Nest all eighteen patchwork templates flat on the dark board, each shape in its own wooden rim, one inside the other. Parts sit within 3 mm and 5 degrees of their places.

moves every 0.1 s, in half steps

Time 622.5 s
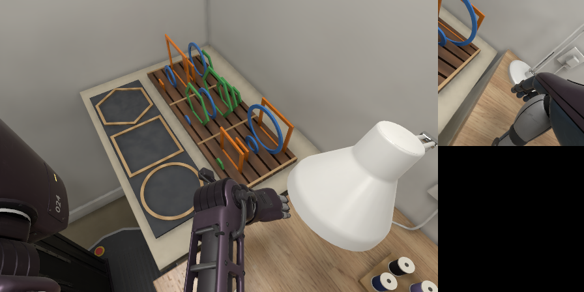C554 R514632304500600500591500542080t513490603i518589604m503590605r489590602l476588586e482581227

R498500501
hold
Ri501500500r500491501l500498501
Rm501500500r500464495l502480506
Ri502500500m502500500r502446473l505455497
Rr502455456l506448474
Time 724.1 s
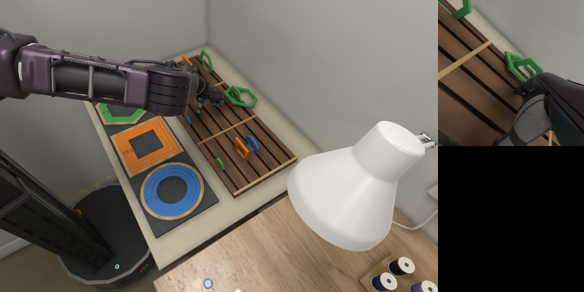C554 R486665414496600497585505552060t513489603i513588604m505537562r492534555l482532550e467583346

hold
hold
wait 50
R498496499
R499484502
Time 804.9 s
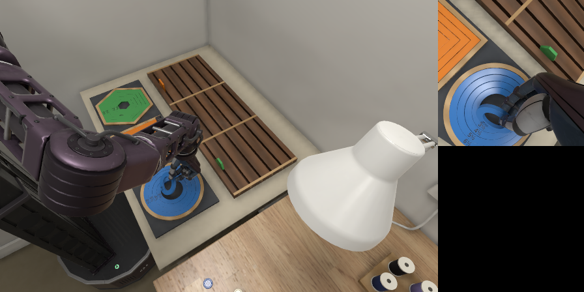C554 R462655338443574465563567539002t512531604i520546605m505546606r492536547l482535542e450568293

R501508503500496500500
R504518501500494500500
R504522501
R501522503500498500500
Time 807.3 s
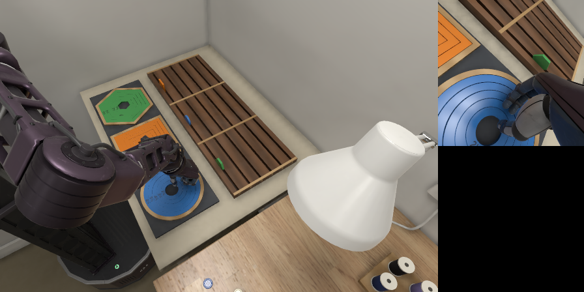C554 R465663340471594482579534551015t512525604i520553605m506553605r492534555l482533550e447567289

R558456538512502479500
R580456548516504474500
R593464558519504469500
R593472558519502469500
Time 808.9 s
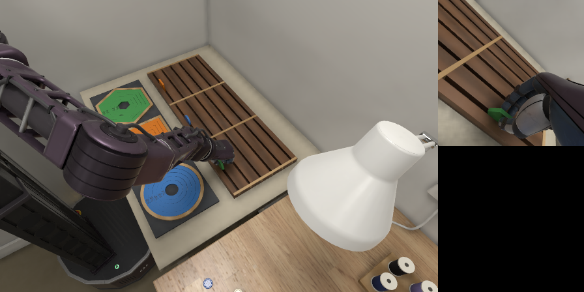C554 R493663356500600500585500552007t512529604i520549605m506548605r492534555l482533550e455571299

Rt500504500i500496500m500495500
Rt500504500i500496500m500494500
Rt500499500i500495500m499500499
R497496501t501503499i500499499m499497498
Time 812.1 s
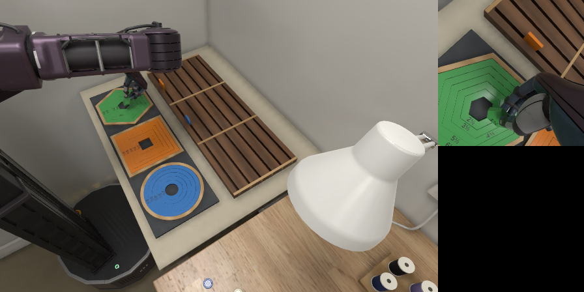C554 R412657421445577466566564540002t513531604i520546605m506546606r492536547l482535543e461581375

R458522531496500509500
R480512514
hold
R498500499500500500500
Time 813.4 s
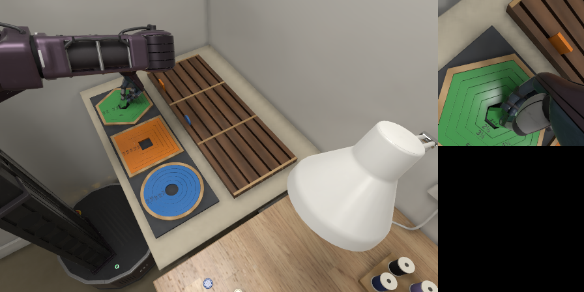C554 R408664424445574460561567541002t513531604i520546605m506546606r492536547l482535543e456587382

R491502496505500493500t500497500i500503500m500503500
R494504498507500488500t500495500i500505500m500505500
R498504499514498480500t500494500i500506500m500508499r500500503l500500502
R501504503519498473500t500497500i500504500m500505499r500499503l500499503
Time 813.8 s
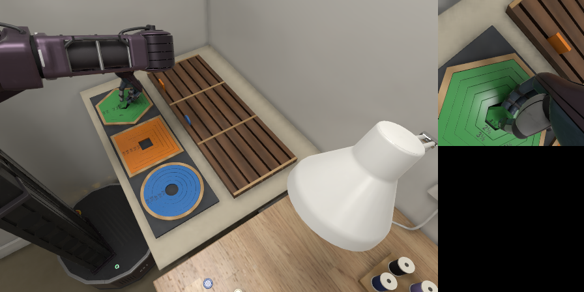C554 R408665423452580464566560545012t513527604i520551605m506551606r492536547l482535543e456587383

R501502503523500468500r500498506l501498505e491484522
R501500503523500468500m499500500r500500504e488474532
R497498501515500478500r500500503l500500503
R494498500507500488500r500500502l500500501
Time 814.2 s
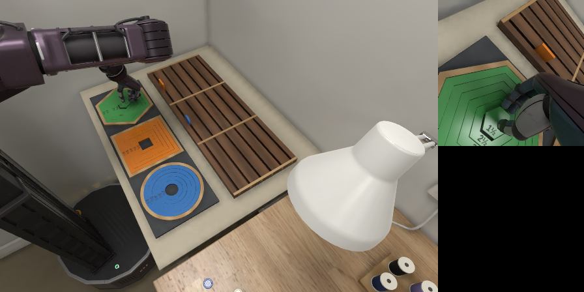C554 R409665424468592476575540552015t513525604i520553605m505553605r492535553l482533548e454583387

R491500496r500500502l500500502e495498509
R488502493e493494512
Rr500500501
R494500498
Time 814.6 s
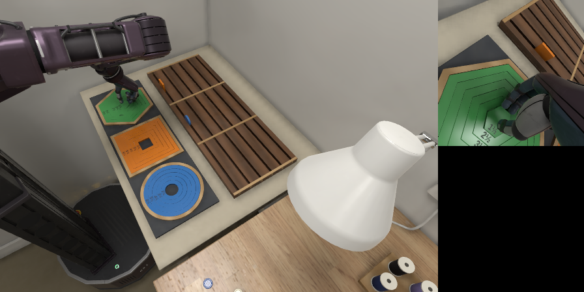C554 R407666423470593477576538552015t513525604i520553605m505553605r492535555l482533550e453583389

Rr500499501
hold
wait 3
R496500499
hold
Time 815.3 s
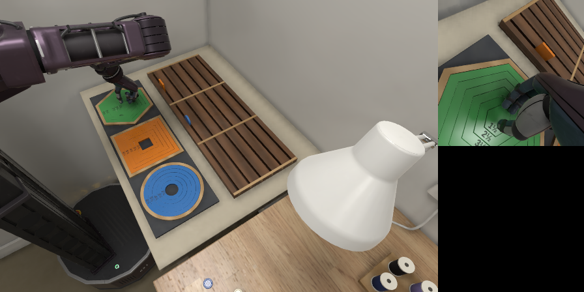C554 R407665423470593477576538552015t513525604i520553605m505553605r492534556l482533550e453583389

hold
hold
R508486507504500495500
R523472518508502490500e503466508
R545464535512502485500e503444514
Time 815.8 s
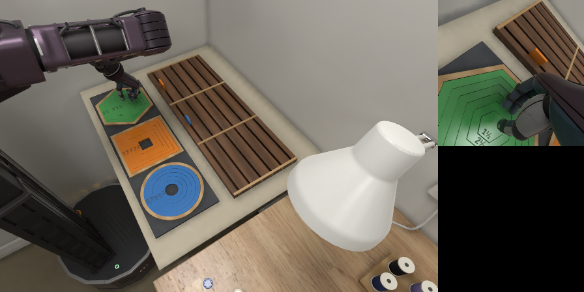C554 R411662425474594480578533553015t513525604i520553605m505553605r492534556l482533550e453580390

R561462547514504480500e505444510
R573464556518504477500e506458502
R576470558518504477500e505472498
R578476558518504477500e502478501
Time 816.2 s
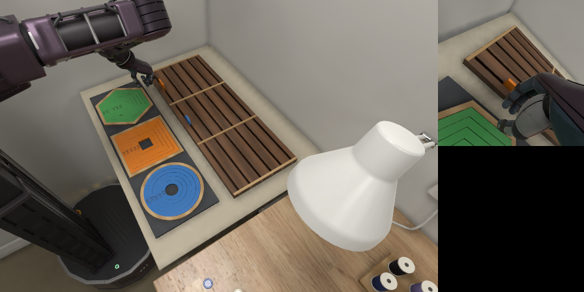C554 R426656436488599492583515554015t513525604i520553605m505553605r492534556l482533550e454571391

R574482557516504476500
R557490546514504482500
R541496533510502487500
R519500516
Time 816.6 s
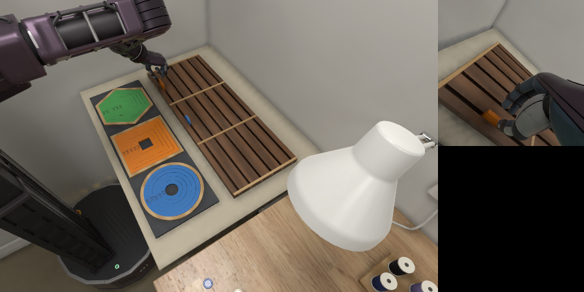C554 R437654445499600500585501553015t513525604i520553605m505553605r492534556l482533550e454570391

R507500505503500497500
R498500499
R496500499
hold
hold
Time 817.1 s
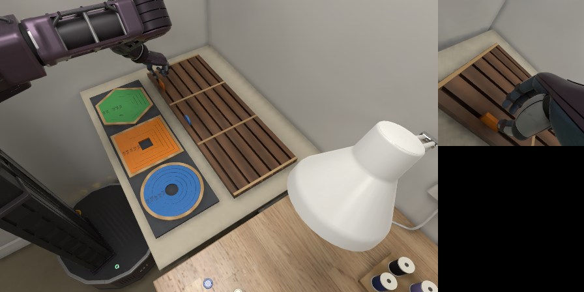C554 R438654445499600501585500553015t513525604i520553605m505553605r492534556l482533550e454571391

R496526499499502497500
R496548499t500505500i500496500m500495500
R496546499
R496526499i500495500m500495500e494514504
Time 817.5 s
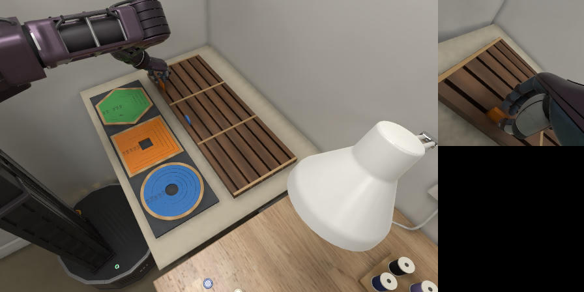C554 R438661445500600500586500552009t513528604i520551605m505550605r492534556l482533550e452576392

R496510499t500505500i500495500m500495500
Rt500504500i500495500m500495500
Rt500503500i500495500m500499500
Rt500504498i499498499m500498498
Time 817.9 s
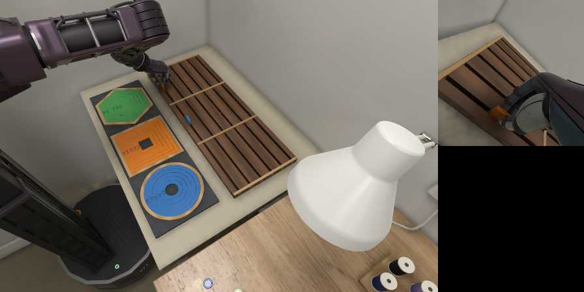C554 R438663445500600500585499552004t513531605i521547606m505547606r492534556l482533550e452576392

R498496499t501508496i498497498m500496497r500500498l500500499
R498488499t501513495i498495497m500494497l500500498
R498470499t501512496r500500497l501500498
R496458500l501500498
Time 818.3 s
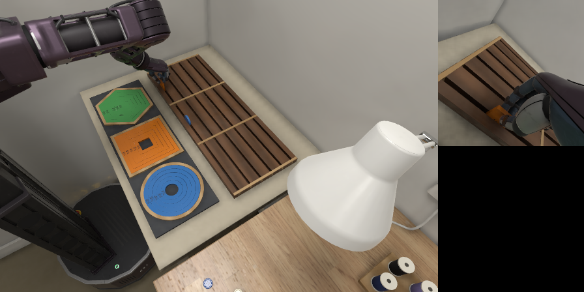C554 R438660445500600500585500552002t513532604i520547605m506547605r492534554l482533548e453575392

R496468500r500500498l501500498
R498486499r500500498
hold
Rr500500498l500500498
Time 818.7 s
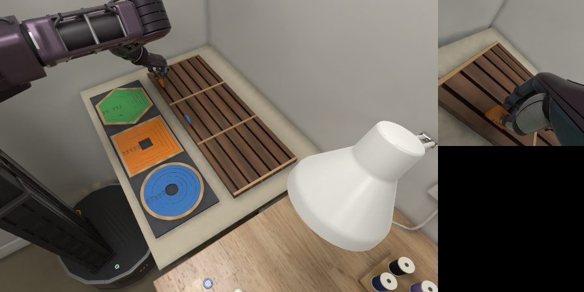C554 R438656445500600500585500552002t513532604i520547605m506547605r492533551l483533546e453572391

hold
R497494492497496501500
R495486479493492506500m499494497r500500498l500500498
R498482456487486512500e525468469
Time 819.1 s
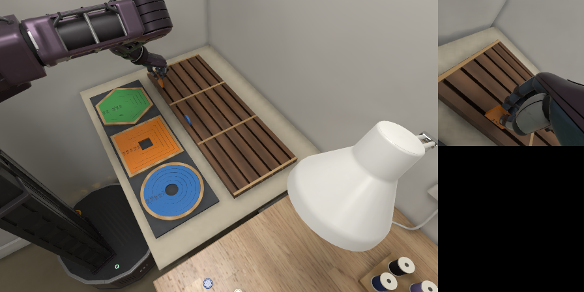C554 R437655442498600497583503555002t513532604i520547605m506547605r492533549l482533544e455571390

R498486435481480516500e532460457
R496492417476476518500e538472440
R494498412476474518500r500501499l500501500e542494424
R495504412476474518500e538514418
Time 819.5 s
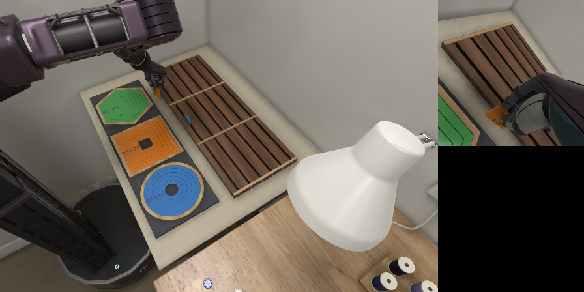C554 R437653426488597481572522566002t513532604i520547605m506547605r492534548l482534543e462566379

R495506414475474520500e533522416
R495508412475474520500e527518418
R494510412475474520500e521516424
R493512414475474520500r499501499l500501499e516512431
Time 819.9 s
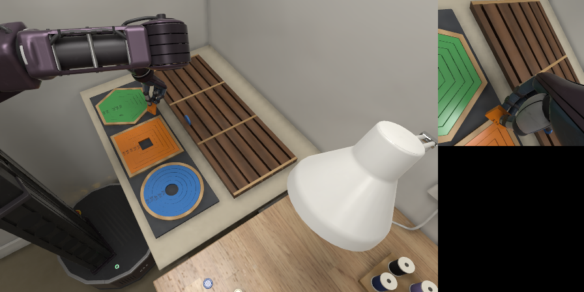C554 R436655407480590462555543572002t513532604i520547605m506547605r492534548l482534544e467570363

R495512414475474520500e512516432
R495516414476472518500e508518436
R495516414476472518500
R493518424478476517500e502516451
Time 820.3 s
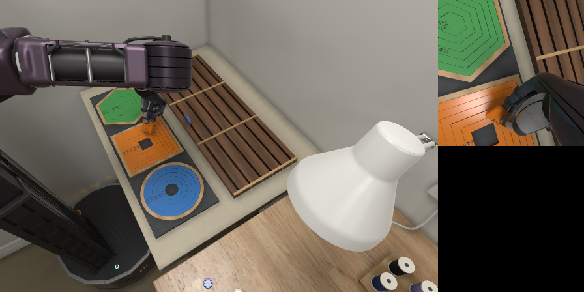C554 R435658390477580444534560572002t513532604i520547605m506547605r491535547l482535543e469573350

R495516442482482514500e499520465
R497514463487488510500e501510477
R498506482
hold
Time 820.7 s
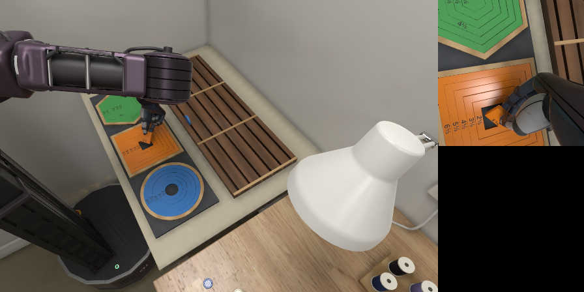C554 R434660383476574437525567570002t513532604i520547605m506547605r491535547l482535543e469575345

hold
hold
R499506504499500497500
R498514506
R496516505
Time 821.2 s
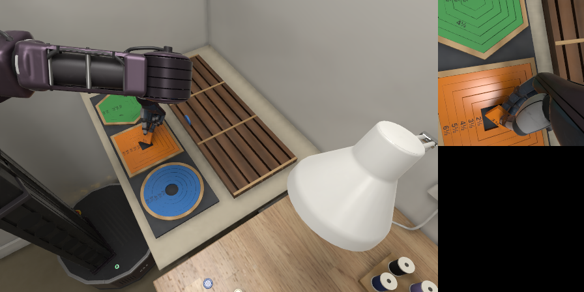C554 R434661383477574437526567569002t513532604i520547605m506547605r491535547l482535543e469576346

R497514503501502498500
R501510498501514498500
R502506494500528500500
R503502493500536500500
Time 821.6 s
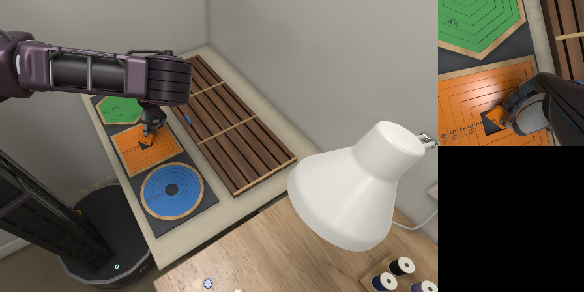C554 R434663383474574438531567568002t513532604i520547605m506547605r491535547l482535543e469577345

R503500493500538500500
R501498492500538500500
R500500489500538500500
R500500489500538500500
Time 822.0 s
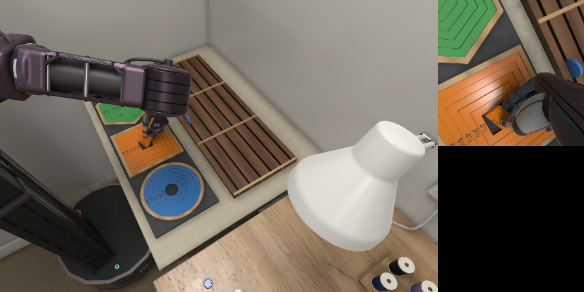C554 R435663381457574448549567556002t513532604i520547605m506547605r491535547l482535543e468578340

R502500490501538498500
R500500489500538500500
R498500489500536500500t501508497i499496499m499496498r500501500
R497500492500524500500t500503499i500499499m500499499
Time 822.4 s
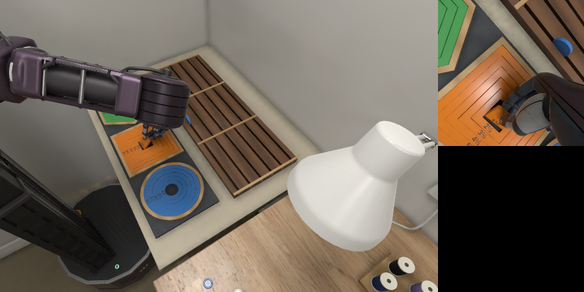C554 R435664379445574461562567541002t513532604i520547605m505547605r491535547l482535543e468579334

R495502496501510498500t500499500i500501500m500501500r500499500
R494504498504502495500t500497500i500503500m500503500r500499500e500496500
R496504500506500490500t500495500i500505500m500505500e500500496
R501504503512498479500i500504500m500504500
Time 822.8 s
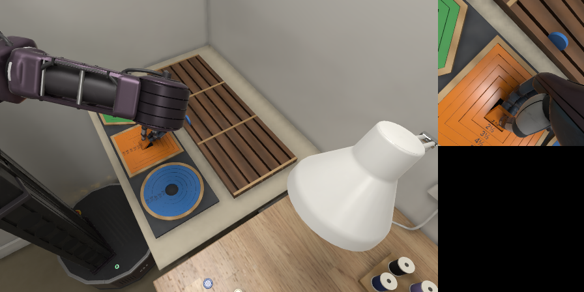C554 R434664379445576465565565540006t512530604i520549605m505549605r491535547l482535543e467579333

R505504504518498470500m500503500r500500502l500499502
R505502504521500467500r500499505l500499503
R503500503521500467500t500499500i500501500m500501500r500499504l501498504
R499498502516500476500l501499504
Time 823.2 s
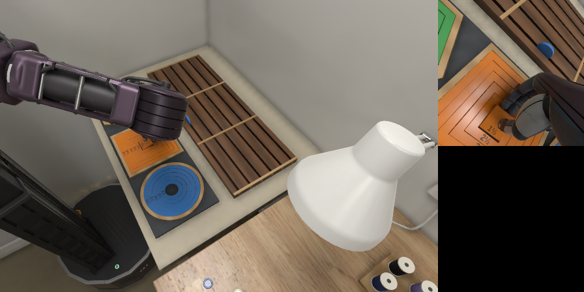C554 R436665380461589475575546547013t512527604i520552605m505553605r491534550l481534545e466582330

R494500500r500500502
R489502496501500496500l500500503
R487502495r500500502
R491500496r500500502
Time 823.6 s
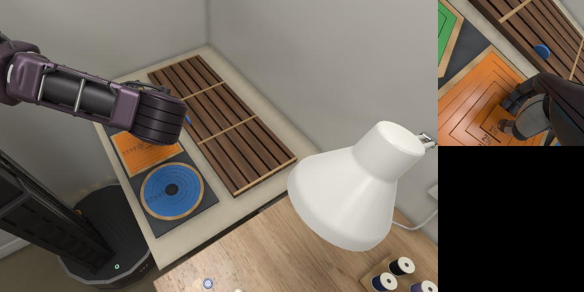C554 R435666379469593479579538549014t512526604i520553605m505553605r492534553l482533549e466583329

hold
Rr500500502
hold
hold
R510486508504500495500e503488499
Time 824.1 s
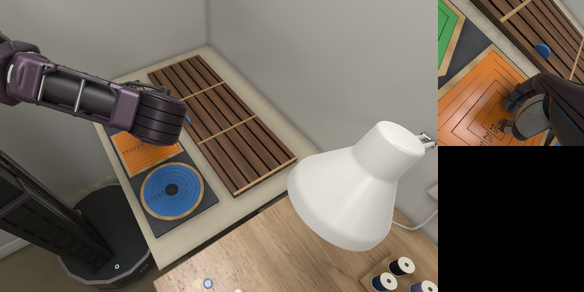C554 R434666379469593479579538549014t512526604i520553605m505553605r492533555l482533550e466583329

R523472518506500490500
R545464533510500485500
R562462545514502480500
R573464554516502476500
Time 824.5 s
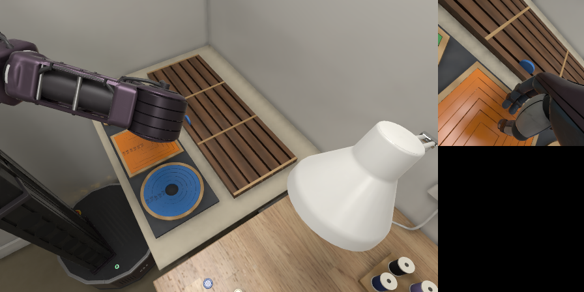C554 R441661383476596484581529550014t512526604i520553605m505553605r492533555l482533550e466580328

R576468558516500474500e505484510
R578476558516500476500e505486515
R574482557516500476500e504492517
R560490545512500481500
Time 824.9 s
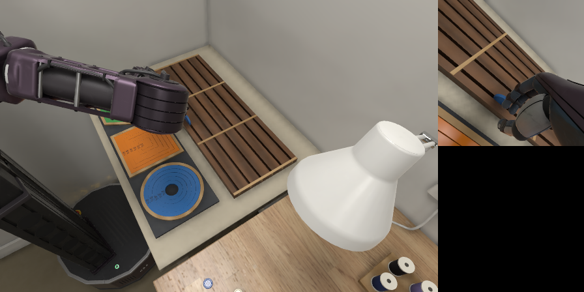C554 R459655396494600496585508552014t512526604i520553605m505553605r492533555l482533550e467577331

R542496531510500487500
R521500517505500491500
hold
hold
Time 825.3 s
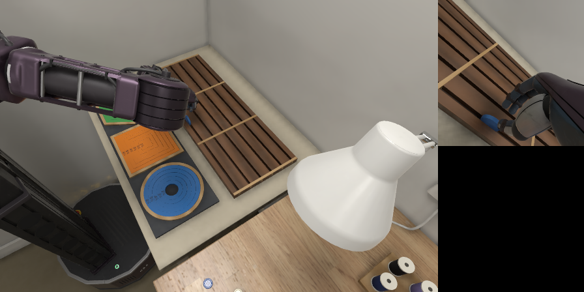C554 R465654401500600500585500552014t512526604i520553605m505553605r492533555l482533550e468578333

hold
R497526497
R497548497t500504500i500495500m500495500
R499548497
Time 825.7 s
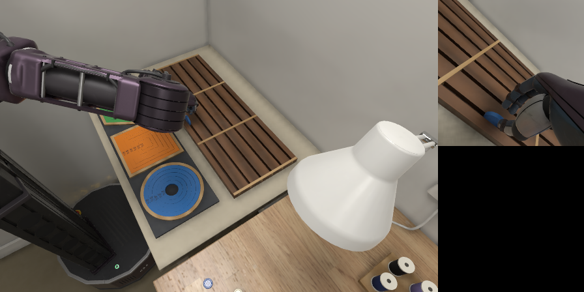C554 R465659400500600500585500552013t512526604i520552605m505552605r492533555l482533550e467580334

R498528499m500495500
Rt500504500i500495500m500495500
Ri500495500m500495500
Rt500504500i500495500m500499500
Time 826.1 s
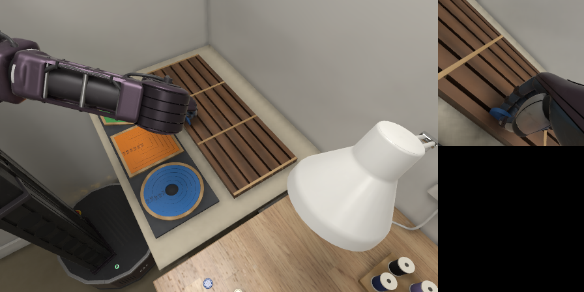C554 R465663400500600500585500552004t512530604i521547606m506547606r492533555l482533550e467582334

Rt500502499i499498499m500498499
R498496499t501507497i498497498m499496497r500501499l500500499
R498488499t501511496i498495497m499494497r500500497l501500498
R497470501
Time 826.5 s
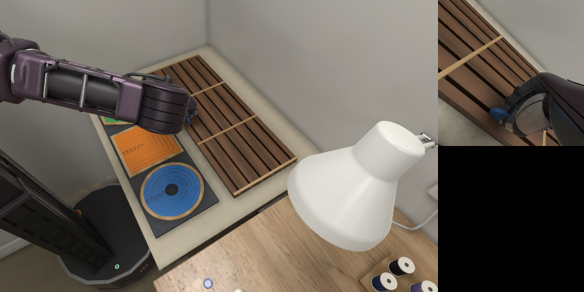C554 R465662400500600500585500552003t512531604i520546605m505546605r492534554l482533549e467582334

R497458501i499494498r500500498l501500498e505472491
R497468501r500500498l500500498e504478495
R498486499r500500498
Rr500500498l500500498
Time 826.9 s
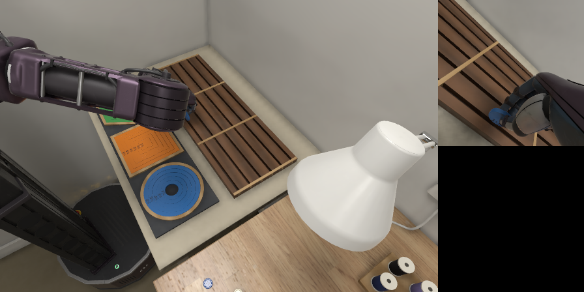C554 R465656400500600500585500552002t512531604i520546605m505546605r492534552l482533546e468578333

hold
Ri499495498r500500498l500501498
R498494493499500504500
R498486478494500510500
R495482451489502517500r500501498l500501499
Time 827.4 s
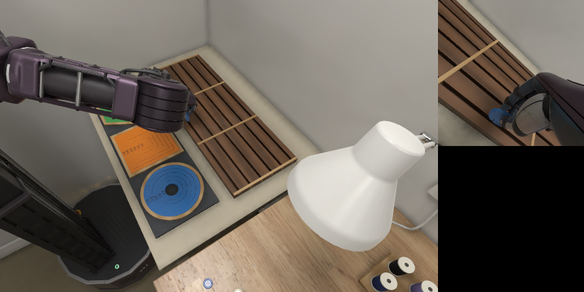C554 R465655398497600499585503552002t512531604i520546605m505546605r492533549l482534544e467577331

R494486421484500524500
R495494402483500528500
R493500396482500530500
R494504395481500531500
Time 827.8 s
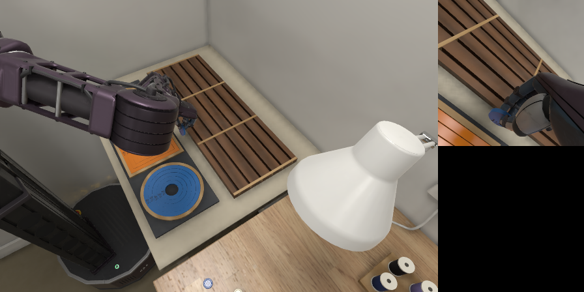C554 R464654380480597488583523551002t512531604i520546605m505546605r492534548l482535543e463572315

R494508395479500531500
R495512397479500531500r500501499l500500499
R493514396479500531500
R493516396481500531500
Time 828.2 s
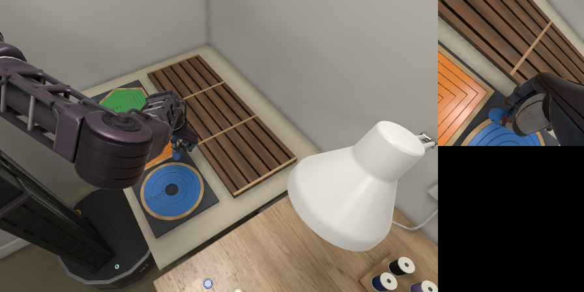C554 R462656358460588476575547546002t512531604i520546605m505546605r492535547l482535543e456569301

R493520396481500531500
R494520410483500528500
R496518432486498520500
R498514461491498512500
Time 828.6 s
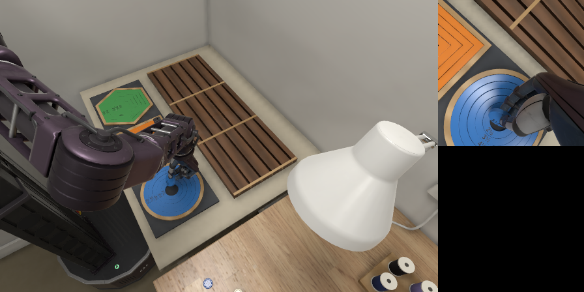C554 R461659340444576467565565540002t512531604i520546605m505546605r492535547l482535542e452569295

R498506482
R499500497497500501500
hold
R499500502
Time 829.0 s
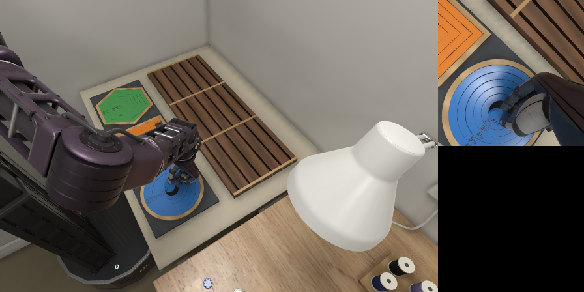C554 R460660337442574465563567539002t512531604i520546605m505546605r492535547l482535542e452569295

hold
R501506503
R503512503500502500500
R503518503
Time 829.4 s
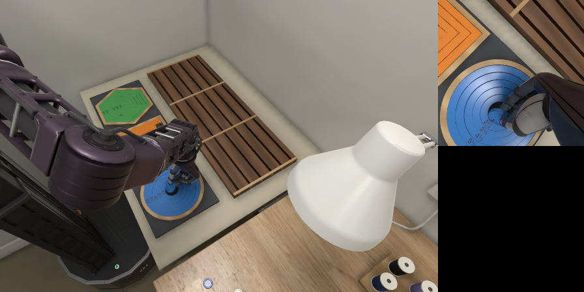C554 R461661338442574466563567539002t512531604i520546605m505546605r492535547l482535542e452569296

R501518503t500508497i499496498m500496498r500501500
R496512500t500503499i500499499m500499499
R493506497t500499500i500501500m500501500r500499500
R493504497502500494500t500497500i500503500m500503500r500499500
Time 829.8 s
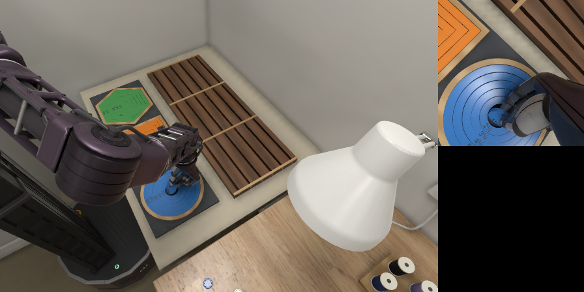C554 R461664337442574466563567538004t512531604i520547605m505547605r492536547l482535542e453570297

R494504498507500488500t500495500i500505500m500505500
R499504502512500479500m500504500
R503504503518500470500t500498500i500504500m500504500r500500501l500499502
R504502506520500465500t501499500r500499505l501498504
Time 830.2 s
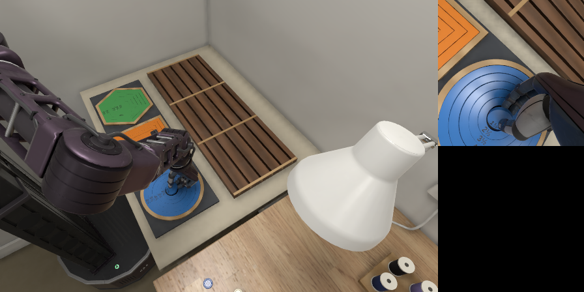C554 R461665338453583472571555543013t512526604i520552605m505552605r492535547l481535543e450569293

R502498505519500467500r500499504l500499503
R499498504515500478500l501499505
R496500500509500488500r499501503
R492500499
